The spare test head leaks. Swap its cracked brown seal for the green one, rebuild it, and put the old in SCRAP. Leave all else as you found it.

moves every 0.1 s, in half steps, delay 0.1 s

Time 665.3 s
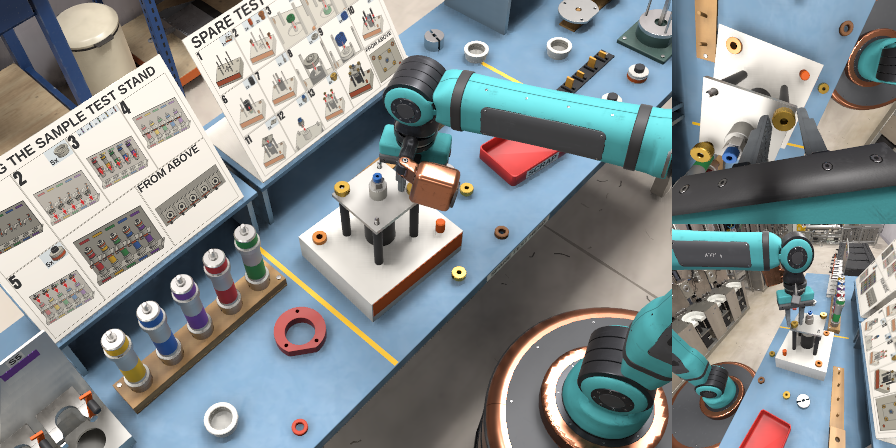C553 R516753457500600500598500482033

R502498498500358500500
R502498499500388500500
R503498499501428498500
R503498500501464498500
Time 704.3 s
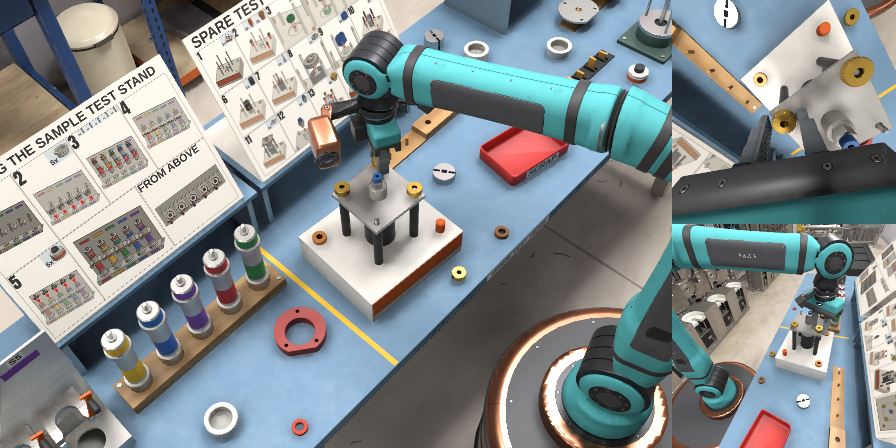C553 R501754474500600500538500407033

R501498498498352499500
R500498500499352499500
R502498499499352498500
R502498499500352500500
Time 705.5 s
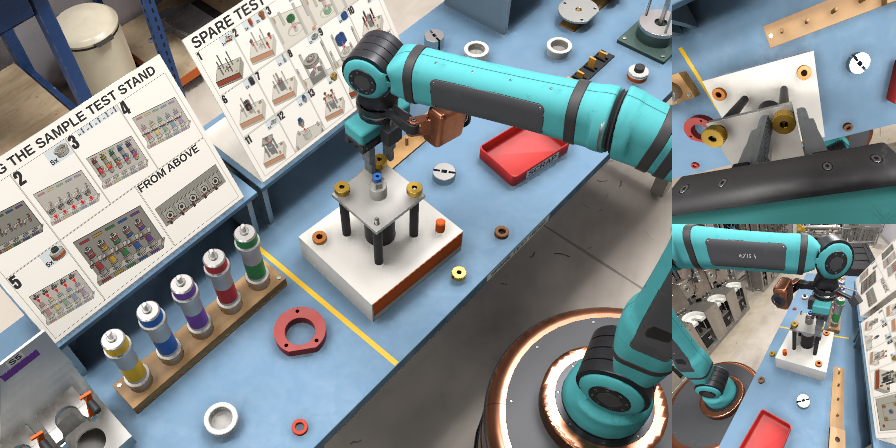C553 R501754474500600500576500565033

hold
hold
hold
R501498498500526500500
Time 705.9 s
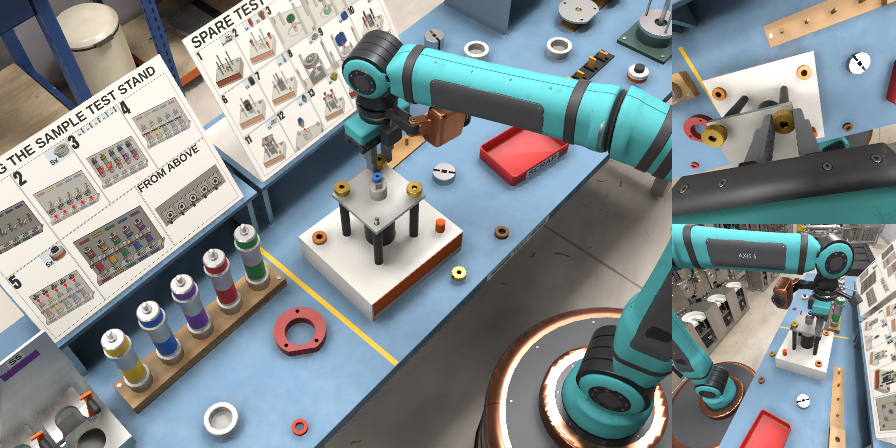C553 R501754474500600500576500565024

R501498498500570500500
R501498498500612500500
R501498498500636500500
R501498498500644500500
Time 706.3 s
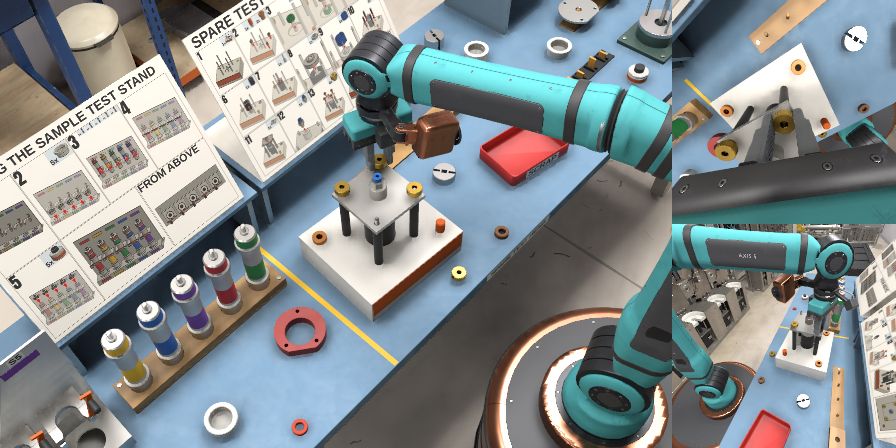C553 R501754474500600500595500531024

R502498498500648500500
R502498498500648500500
R502498500500648500500
R502498499500648500500
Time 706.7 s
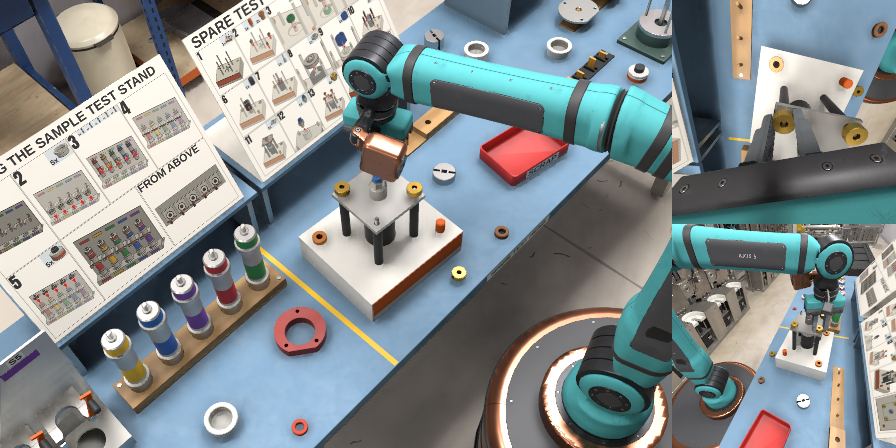C553 R501754474500600500587500451024

R502498499500648500500
R501498499500650500500
R501498498500650500500
R501498498500650500500
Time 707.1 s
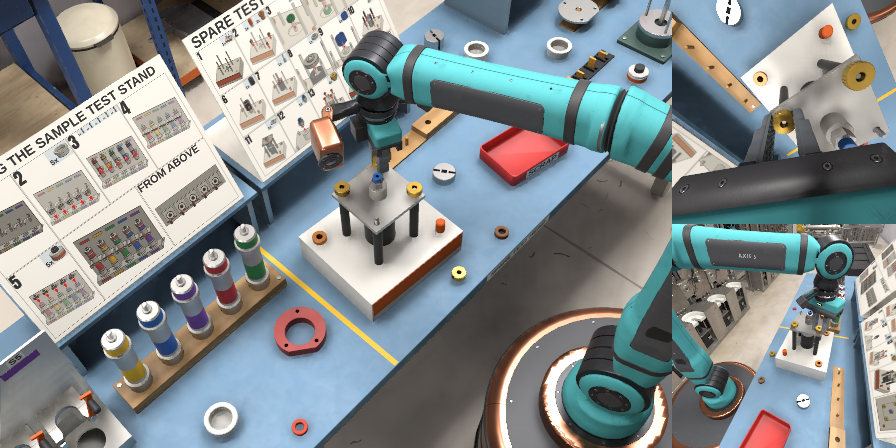C553 R501754474500600500522500402024

R500498498500648500500
R500498500500648500500
R500498500500648500500
R502498499500648500500
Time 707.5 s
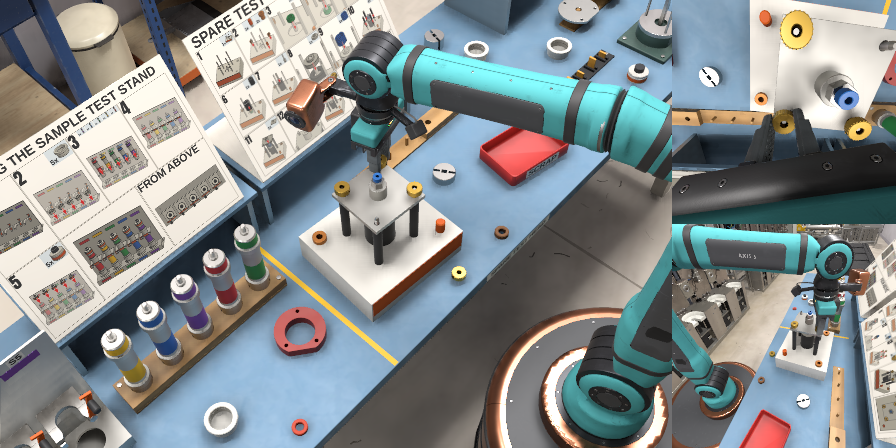C553 R501754474500600500443500418024

R502498499500648500500
R501498498500648500500
R500498500500650500500
R500498500500650500500
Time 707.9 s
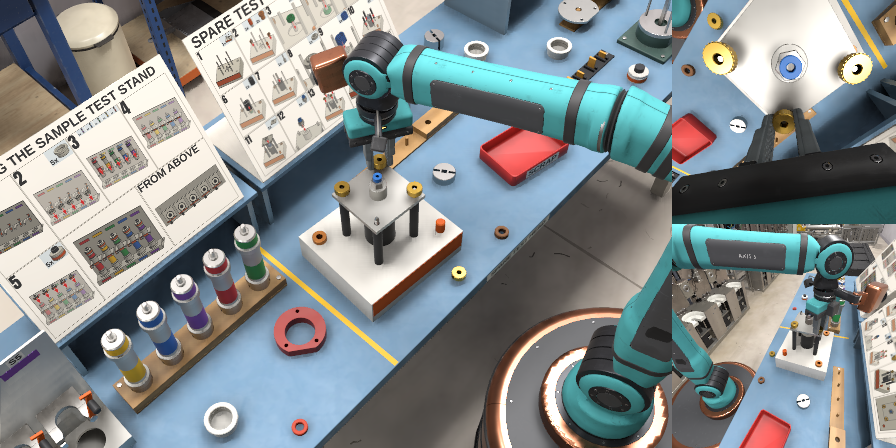C553 R501754474500600500401500487024

R502498500500650500500
R502498500500648500500
R502498499500648500500
R502498499500648500500
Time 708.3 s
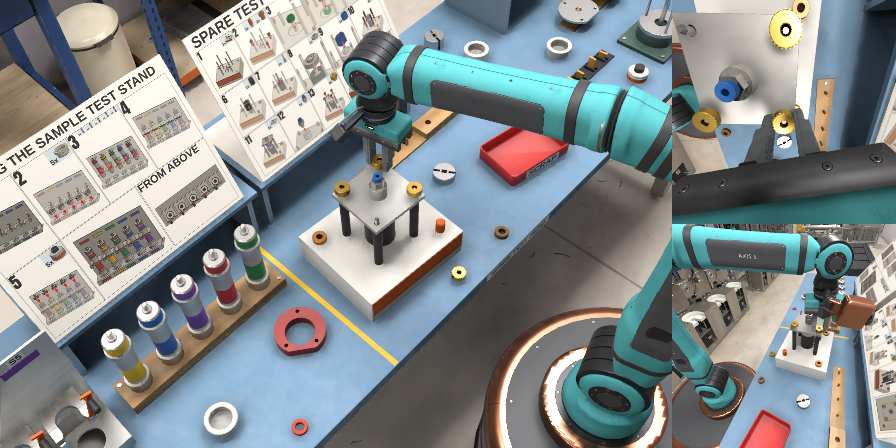C553 R501754474500600500424500565024

R501498499500648500500
R501498498500632500500
R503498499500600500500
R502498500500564500500
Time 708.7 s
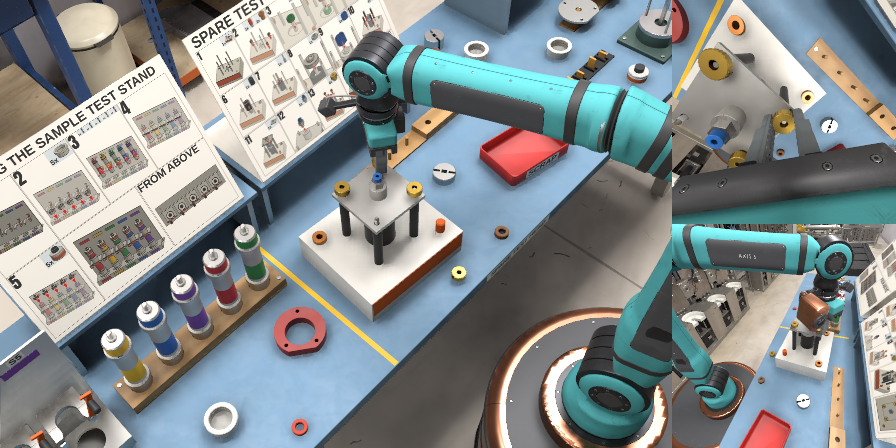C553 R501754474500600500493500600024

hold
R502498500500514500500
hold
hold
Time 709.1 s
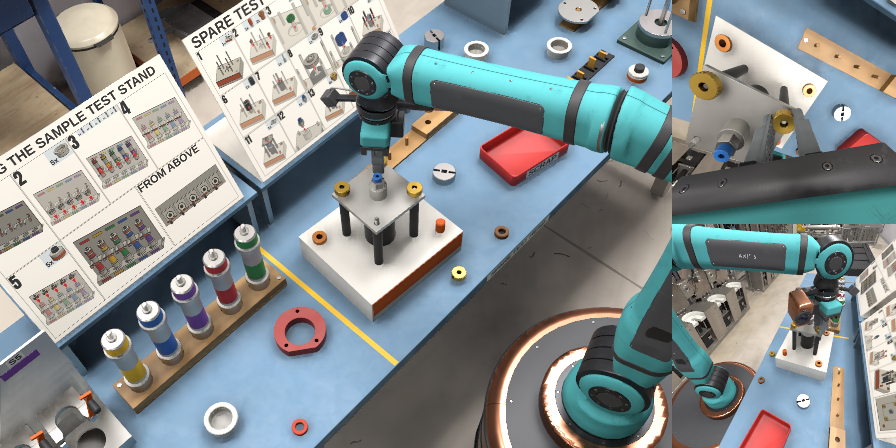C553 R501754474500600500514500599024

hold
R502498500500500500514
R502498500500500500509
hold
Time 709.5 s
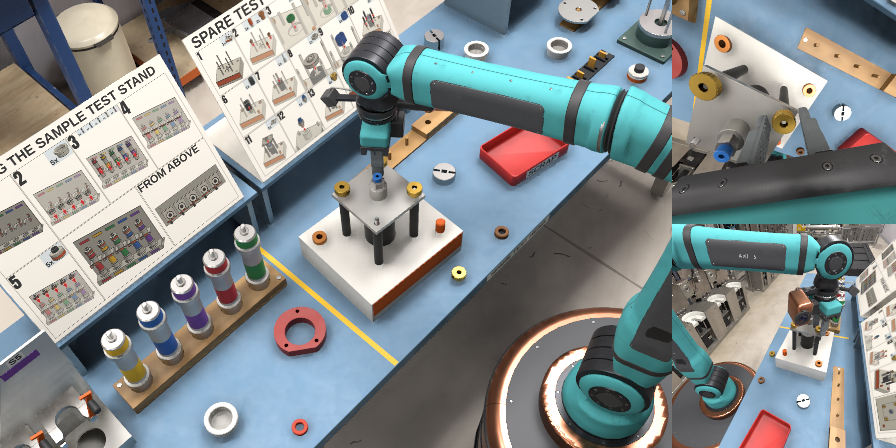C553 R501754474500600500514500599038

hold
R502496498500492500500
R502496498500454500500
R502498498500408500500
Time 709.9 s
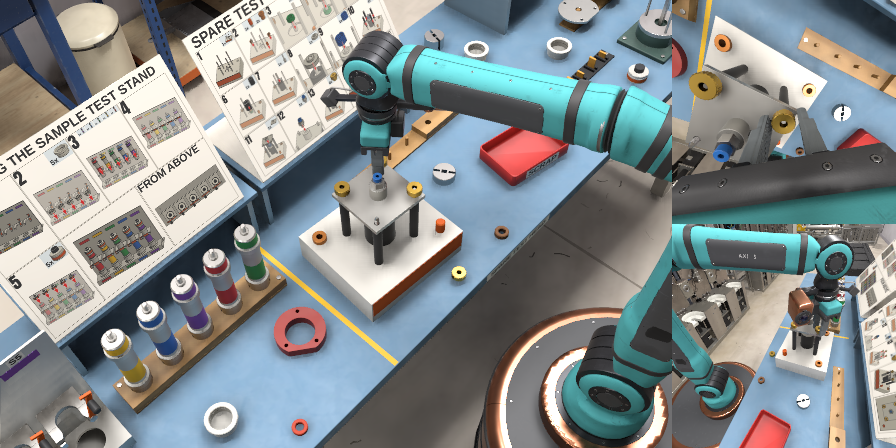C553 R501754474500600500512500599033

R502498500500374500500
R502498500500358500500
R502498501500352500500
R501498498501350503500
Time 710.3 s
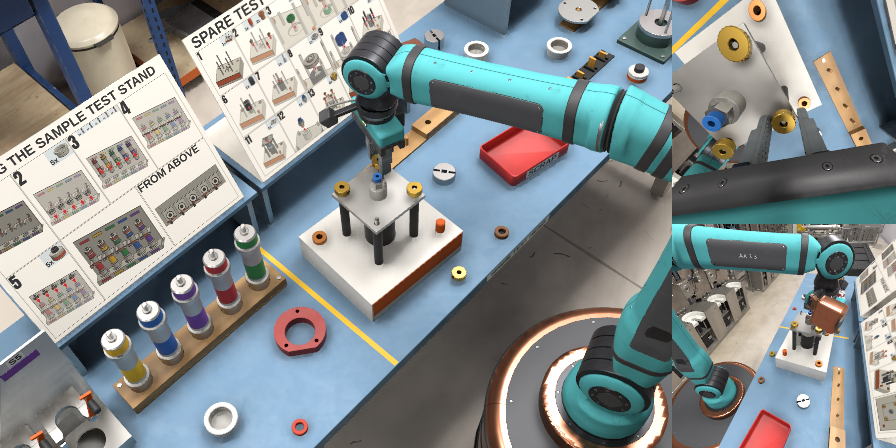C553 R501754474500600500447501585033

R501498498500350503500
R502498499500352503500
R502498499501352502500
R502498499501352502500
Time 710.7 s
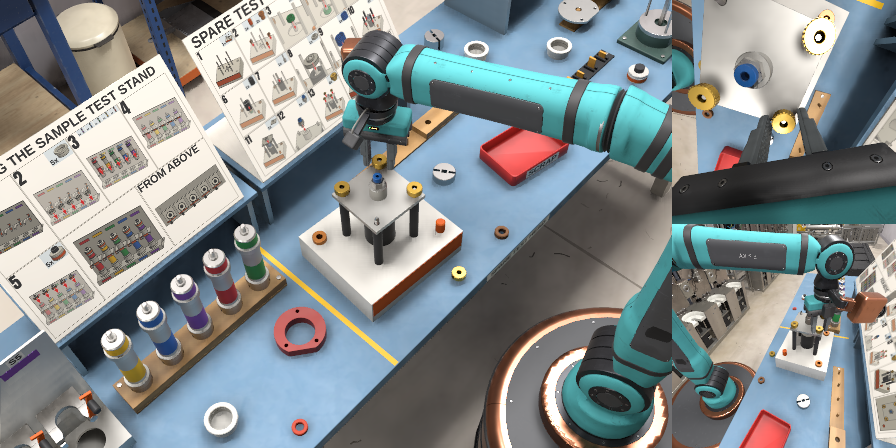C553 R501754474500600500402500518033

R502498498500352502500
R502496498500352500500
R503498499500352500500
R503498499500352500500
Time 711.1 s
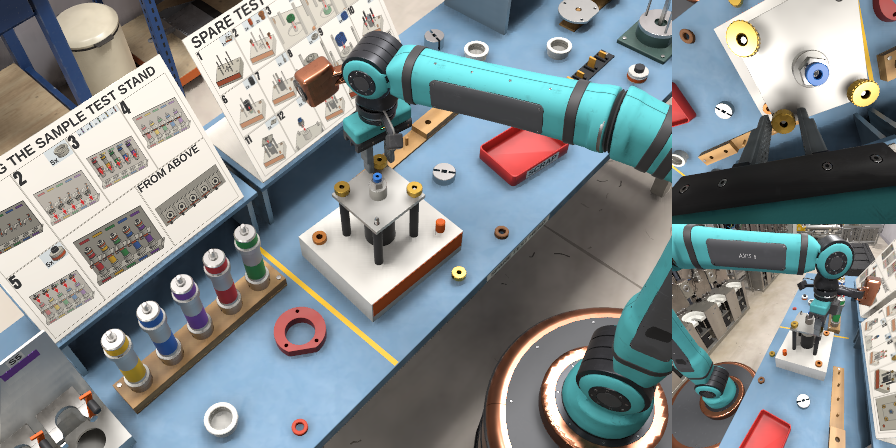C553 R501754474500600500421500439033

R503498500499352501500
R502498499498352501500
R502498499498350501500
R500498500498350500500
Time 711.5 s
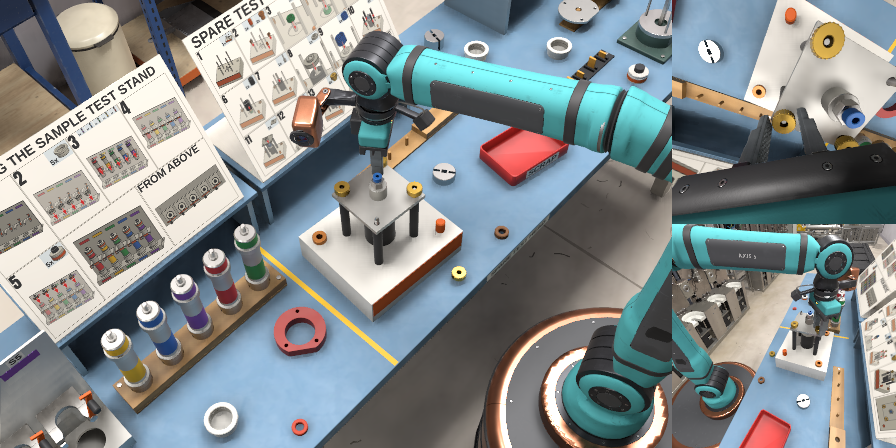C553 R501754474500600500491500400033

R502498500500352500500
R502498500500352500500
R503498499500352500500
R501498498498356499500
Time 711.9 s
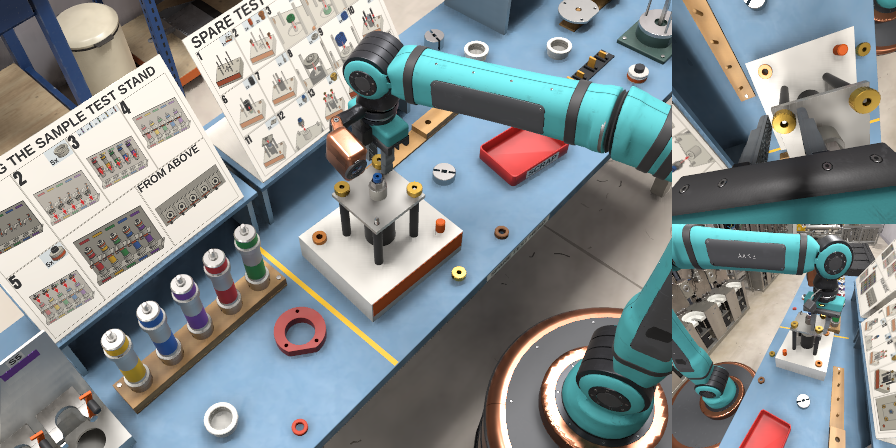C553 R501754474499600500568501427033

R502498499499384498500
R502498499499418498500
R502498499500454500500
hold
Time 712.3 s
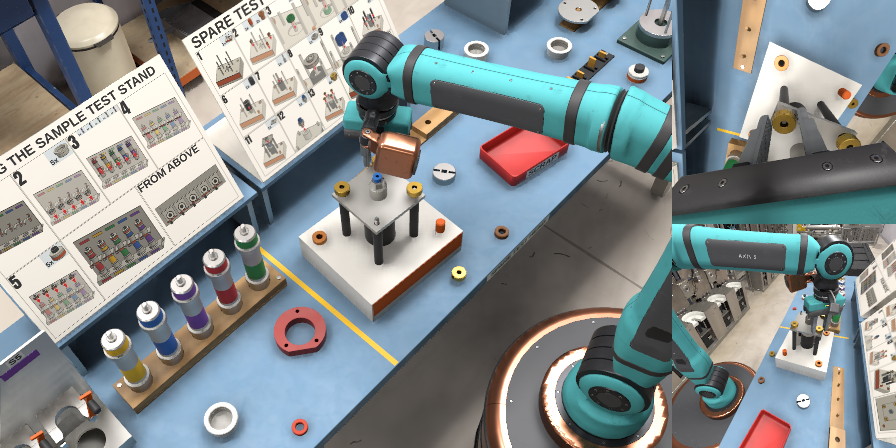C553 R501754474500600500598500481033

hold
R502498500500500500467
hold
hold
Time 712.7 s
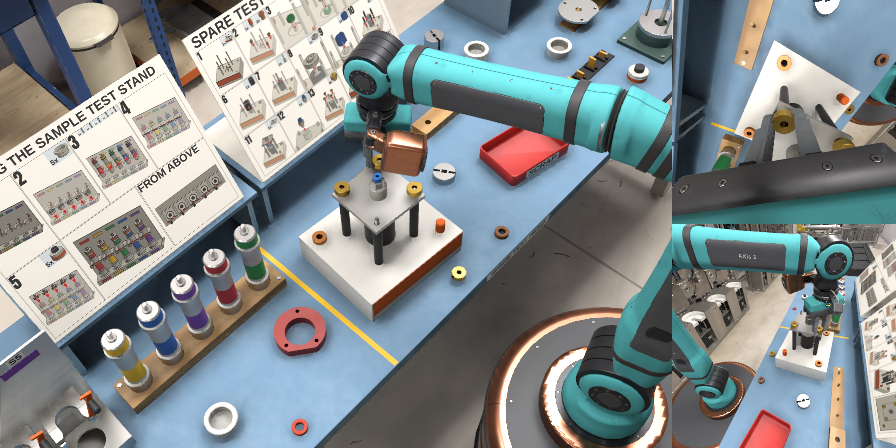C553 R501754474500600500599500486025

hold
R502498498500508500500
R502498498500544500500
R502498498500586500500
R502498500500620500500
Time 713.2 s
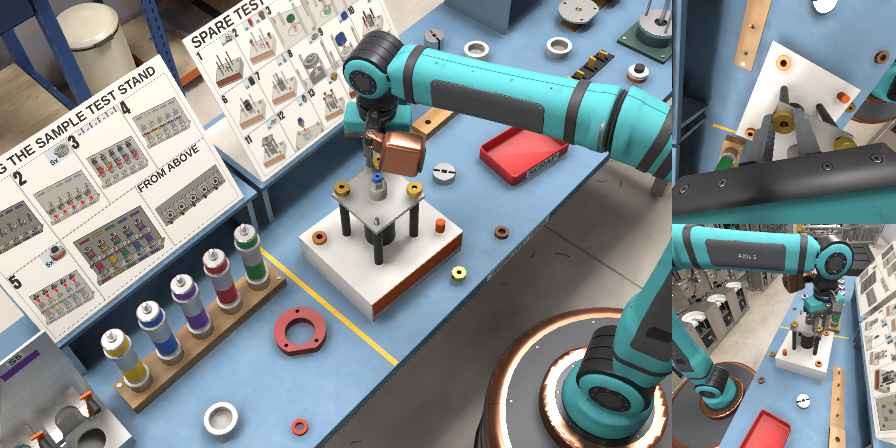C553 R501754474500600500598500481024

R502498499500636500500
R502498499500640500500
R502498499500642500500
R501498498500642500500
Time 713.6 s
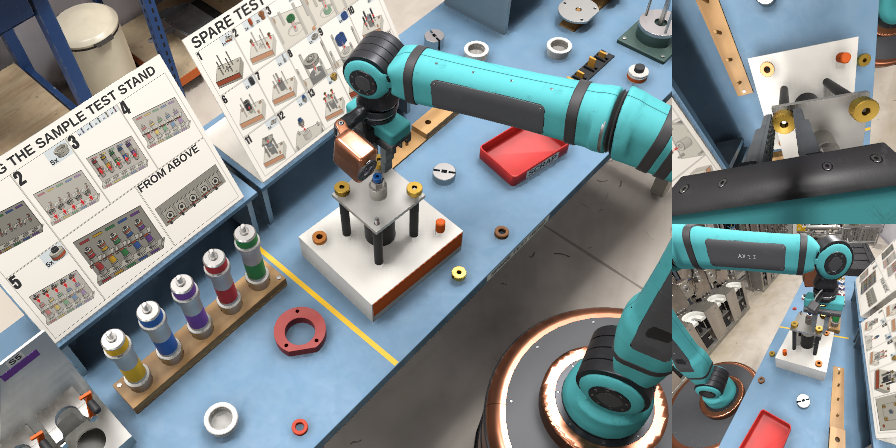C553 R501754474500600500562500422024

R501498498500642500500
R501498498500642500500
R500498500498640500500
R500498500498640500500
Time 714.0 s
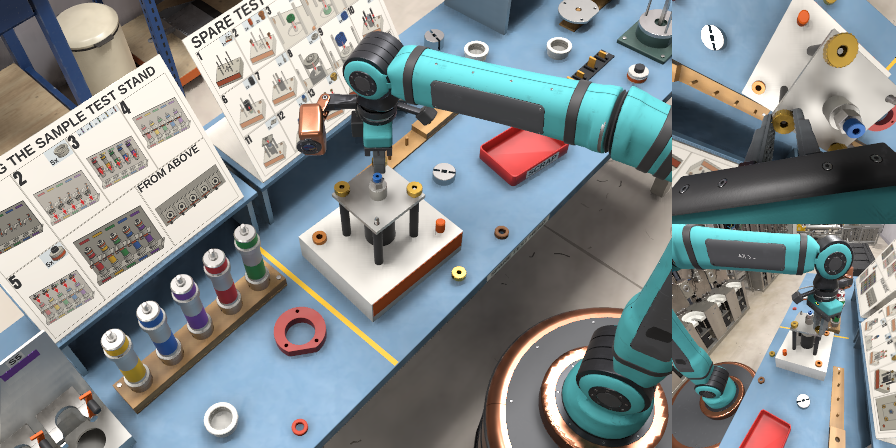C553 R501754474500600500487500401024

R500498500500642500500
R502498499500642500500
R501498499500642500500
R501498498500642500500
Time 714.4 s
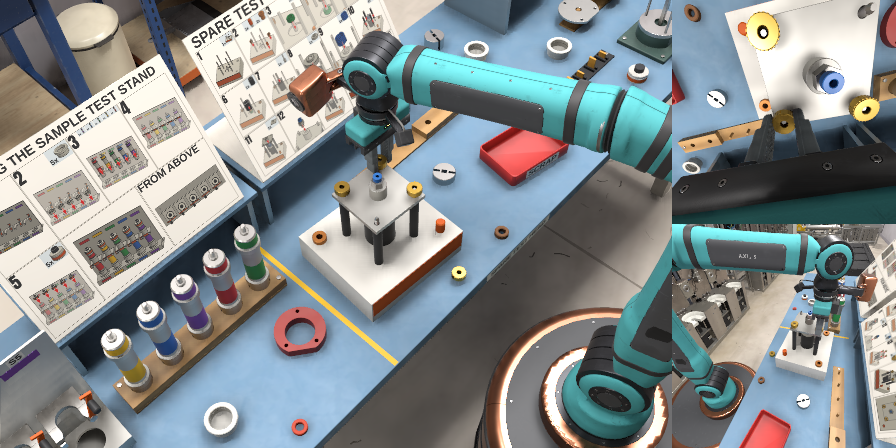C553 R501754474500600500421500439024

R500498500500642500500
R500498500500642500500
R502498500500634500500
R502498500500604500500
